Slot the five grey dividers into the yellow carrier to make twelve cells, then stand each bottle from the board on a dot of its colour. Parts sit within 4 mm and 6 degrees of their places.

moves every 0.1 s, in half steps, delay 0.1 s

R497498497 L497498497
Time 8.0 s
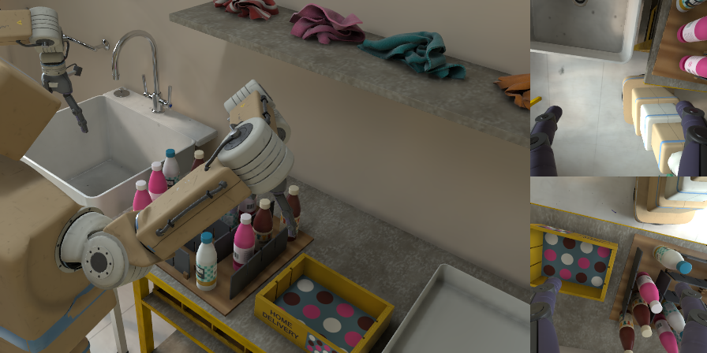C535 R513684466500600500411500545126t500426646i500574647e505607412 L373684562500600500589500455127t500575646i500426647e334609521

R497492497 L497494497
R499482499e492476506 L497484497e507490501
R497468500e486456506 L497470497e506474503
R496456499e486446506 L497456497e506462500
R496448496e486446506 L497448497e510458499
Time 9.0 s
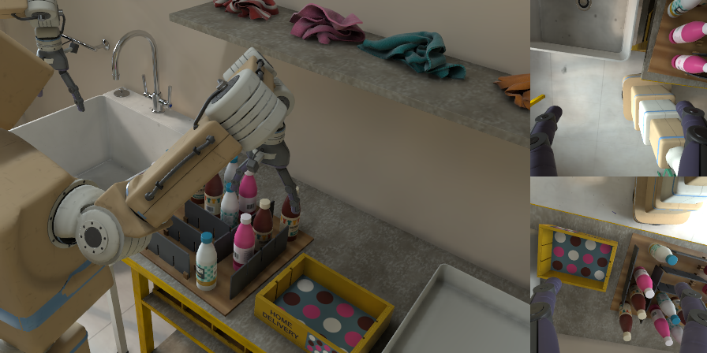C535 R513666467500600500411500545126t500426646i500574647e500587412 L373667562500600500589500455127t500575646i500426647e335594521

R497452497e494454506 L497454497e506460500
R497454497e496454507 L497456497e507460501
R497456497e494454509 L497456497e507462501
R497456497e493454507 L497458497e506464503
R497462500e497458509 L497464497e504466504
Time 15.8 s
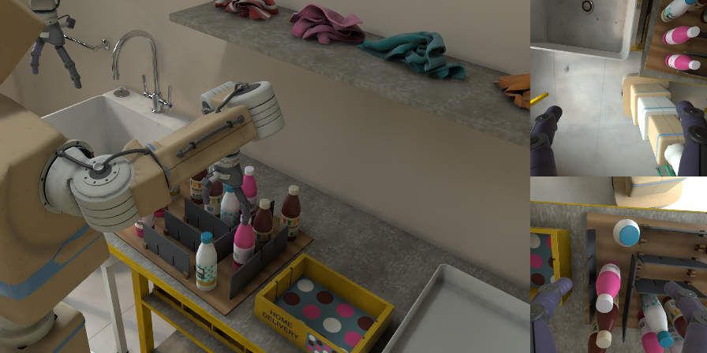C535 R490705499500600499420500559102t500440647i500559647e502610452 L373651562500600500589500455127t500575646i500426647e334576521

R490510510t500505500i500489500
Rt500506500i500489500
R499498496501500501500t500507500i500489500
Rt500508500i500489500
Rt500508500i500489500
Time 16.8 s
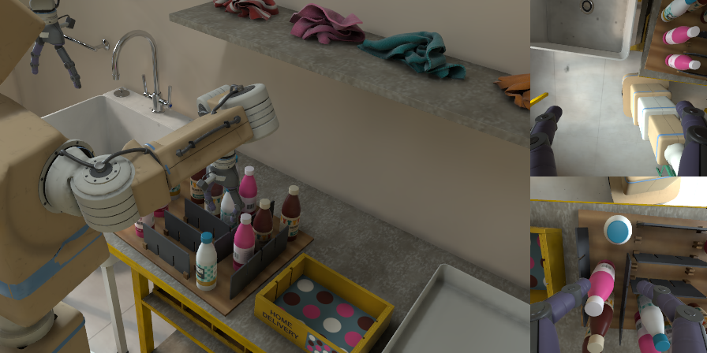C535 R489707500500600500420500560049t500461647i500527647e501611453 L373651562500600500589500455127t500575646i500426647e334576521

Rt500512499i500494499
Rt500513500i500496500
Rt500512500i500498500
Rt500504499i500490497 B501500500
Rt500502500i500499500 B506502499
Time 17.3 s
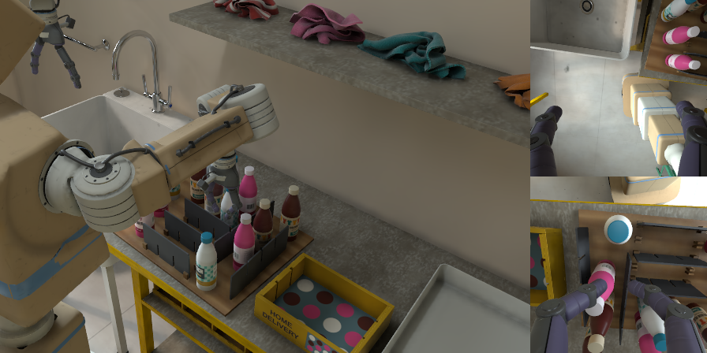C535 R489707500500600500420500560021t500480646i500517647e502611453 L373651562500600500589500455127t500575646i500426647e334576521

Rt500506498i500492497 B514504497
Rt500501500i500504501 B522505495
Rt500501500 L499502504 B528506493
Rt500499501i500505502 B532507493
B534508493
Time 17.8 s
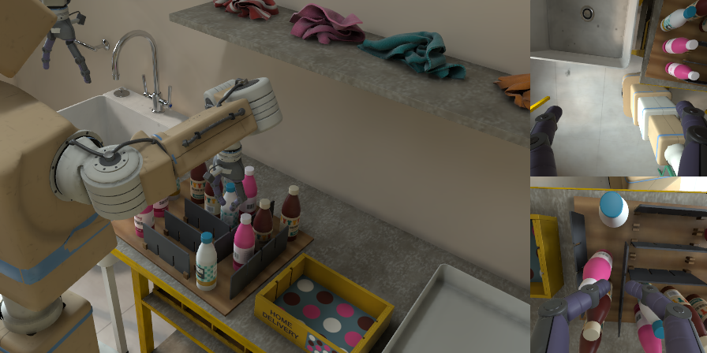C535 R493707509500600500421500562017t500482645i500515646e504611461 L378651573500600500589500454127t500575646i500426647e338576531

B534508492
B529507493
B524506495
B518504496
B510502498
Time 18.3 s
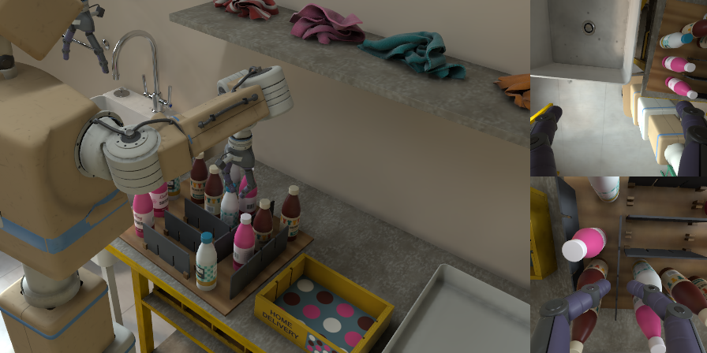C535 R498707523500600500423500564018t500483646i500517647e509611474 L386651589500600500587500451127t500575646i500426647e344576549

hold
hold
hold
hold
hold
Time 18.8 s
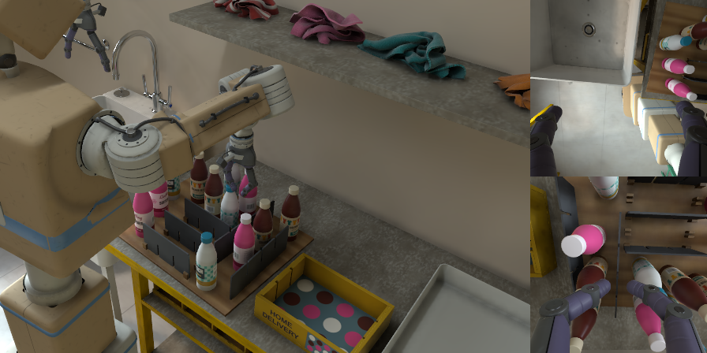C535 R499707523500600501423500564018t500483646i500517647e510611476 L386650590500600500587500451127t500575646i500426647e345576552

hold
hold
hold
R498524496
R500556497
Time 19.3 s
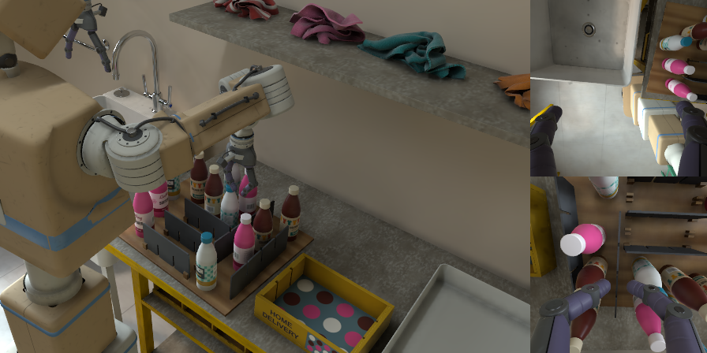C535 R499707524500600501423500564018t500483646i500517647e510611476 L386651590500600500587500451127t500575646i500426647e345576552

R500584497
R500592497
R498582496
R498560496
R497532497
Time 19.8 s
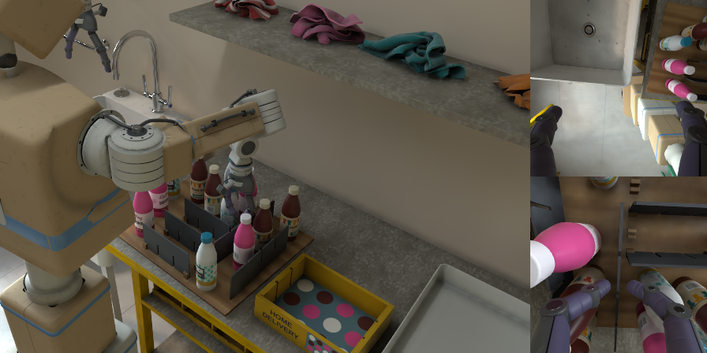C535 R499730523500600500423500564018t500483646i500517647e507625480 L386651590500600500587500451127t500575646i500426647e345576552

hold
hold
R500496497
R500498497
R500510497
R500520497
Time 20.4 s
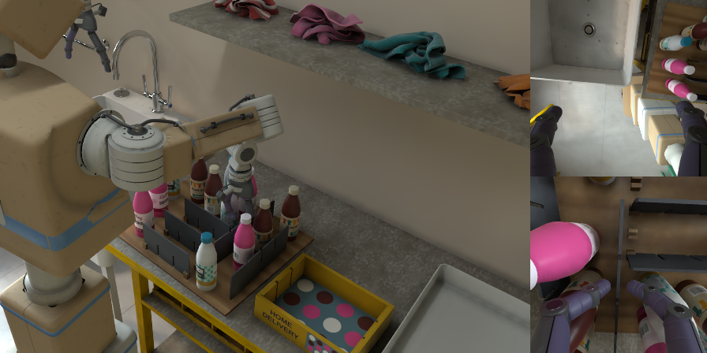C535 R499733523500600500423500564018t500483646i500517647e506629480 L386651590500600500587500451127t500575646i500426647e345576552

R498524496500502500500
R500524497t500504500i500495500
R499524499
R499518499t500504500i500495500
R498508496t500504500i500494500
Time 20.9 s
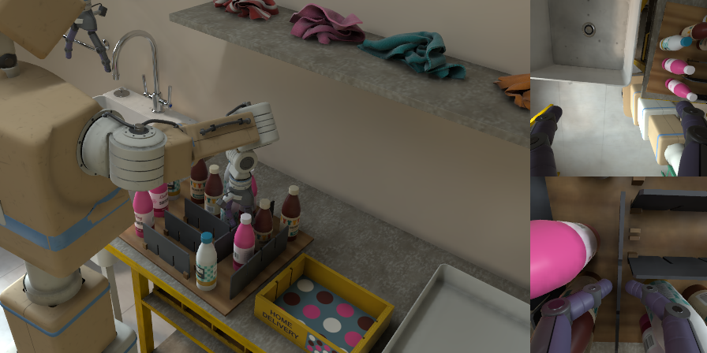C535 R499740524500600500424500564012t500485646i500514647e504634481 L386651590500600500587500451127t500575646i500426647e345576552

Rt500504500i500495500
R500498497t500504500i500494500
Rt500504500i500494499
R500494497t500501500i500498499
R500478497t500506497i500490495
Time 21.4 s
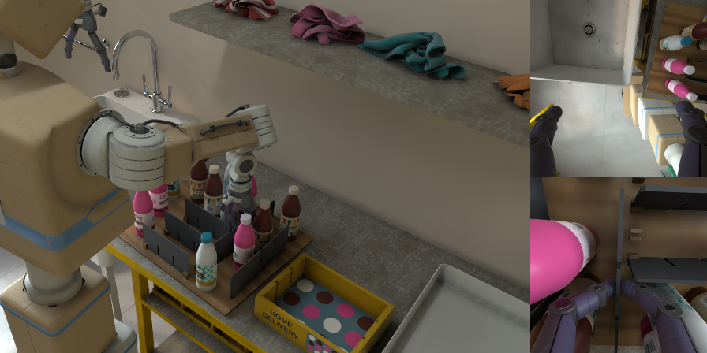C535 R499741523500600500424500564001t500490646i500508647e504635481 L386651590500600500587500451127t500575646i500426647e345576552

R500456497t500512494i500482490e507468501
R498430496t500516492i500476487e513448498
R497408497i500477487e515440495
R497394497e514432491 Le507504501
R498392496
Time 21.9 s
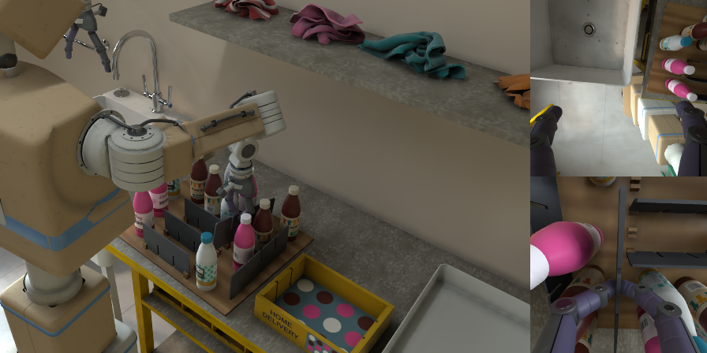C535 R499727524500600501424500564000t500492645i500506646e508624479 L386651590500600500587500451127t500575646i500426647e345576552

R500388497
R500390497
R500390494497502500500
R504390493499508499500
R512396487500516500500e493432478
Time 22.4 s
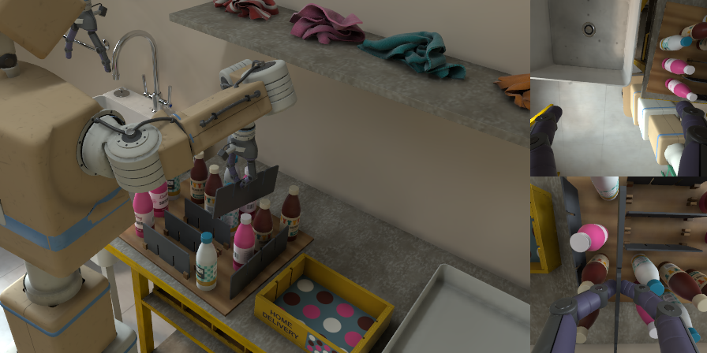C535 R500698523500600500424500565000t500492645i500507646e510606474 L386651590500600500587500451127t500575646i500426647e345576552

R520408478500522500500e494432471
R528428469501530499500e504454466
R536450463501534496500e511470464
R543480458501536496500e514484467
R546504458501536496500e520500466
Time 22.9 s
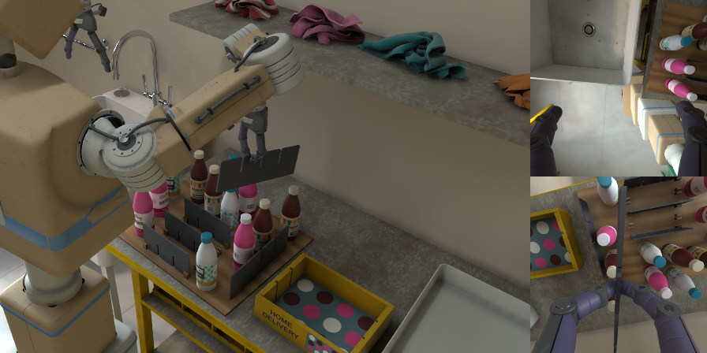C535 R506676517502600502441500581000t500492645i500507646e512591464 L386651590500600500587500451127t500575646i500426647e345576552

R547518457501536496500e522514469
R546526455501536496500e525520469
R546528455501536496500
R545528457501536496500
R543526458501536496500
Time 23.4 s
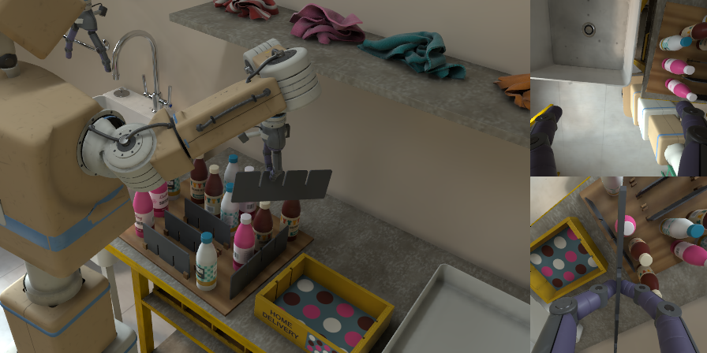C535 R520681505506600502472500596000t500492645i500507646e519594453 L386651590500600500587500451127t500575646i500426647e345576552

R545528457500536497500
R545528457498536496500
R543530458500536494500
R543534458500538494500
R542534460500536494500
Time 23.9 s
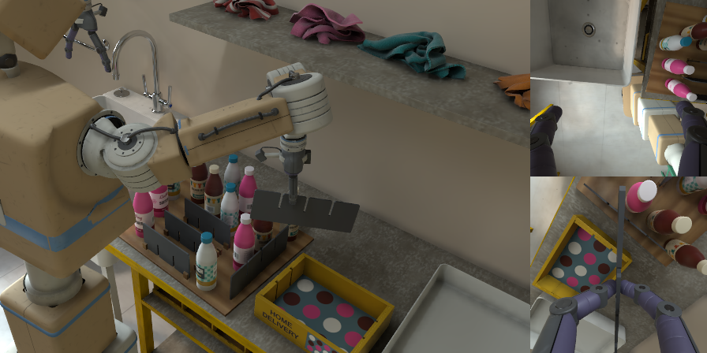C535 R535691493510600499511500599000t500492645i500507646e525602443 L387651590500600500587500451127t500575646i500426647e345576552

R542536460500536494500
R543538458500536494500
R543538458498536496500
R540538461498536496500
R539542463498534496500
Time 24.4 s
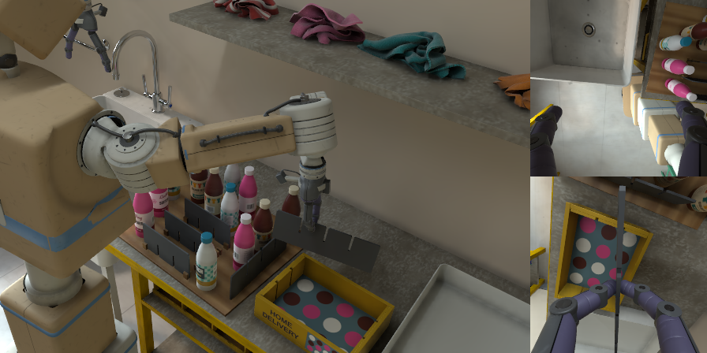C535 R547703482512599493544501590000t500492645i500507646e527610439 L387651590500600500587500451127t500575646i500426647e345576552

R536544466498530496500
R526536475500522497500
R513526482500516497500
R505510491t500515492i500478488
hold
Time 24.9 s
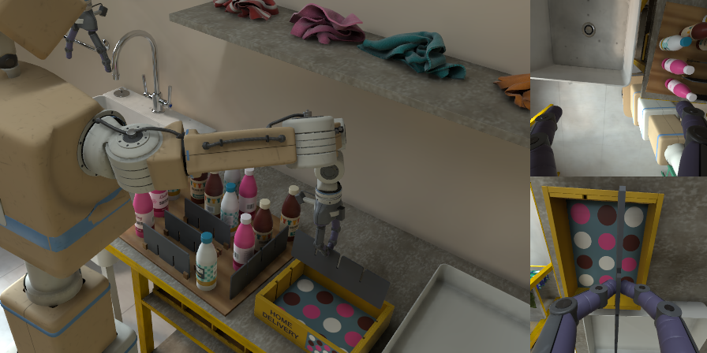C535 R555713475512599490563500578000t500492645i500507646e528616439 L387651590500600500587500451127t500575646i500426647e345576552

R496496499
hold
hold
hold
hold
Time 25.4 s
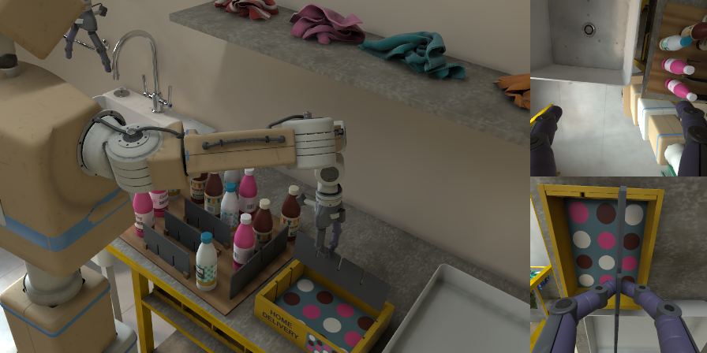C535 R556714475513599490563500578000t500492645i500507646e528616439 L387651590500600500587500451127t500575646i500426647e345576552

R494494500
hold
hold
hold
R496508499504500501500e503516494
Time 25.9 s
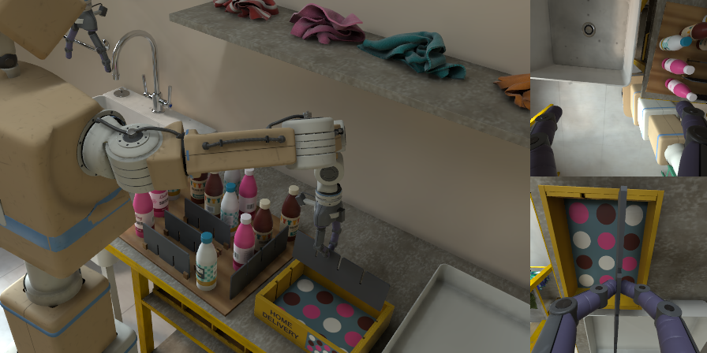C535 R555713475513599490563500578000t500492645i500507646e528616439 L387651590500600500587500451127t500575646i500426647e345576552

R496518499507500501500e505526486
R496520496507500501500
R497518497506500500500
R496510499
hold
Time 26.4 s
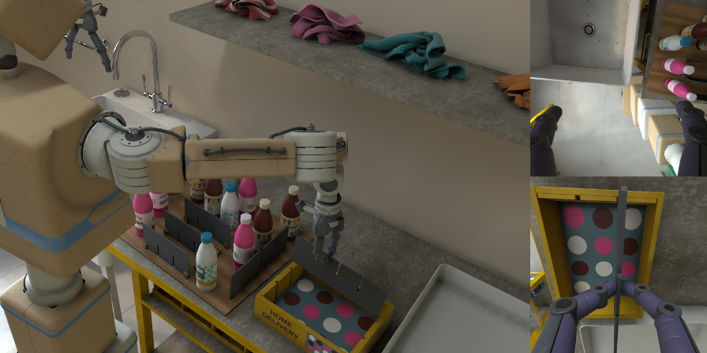C535 R555719475512599495563497578000t500492645i500507646e529620436 L387651590500600500587500451127t500575646i500426647e345576551

hold
hold
R498498496
R500504497
R499510499
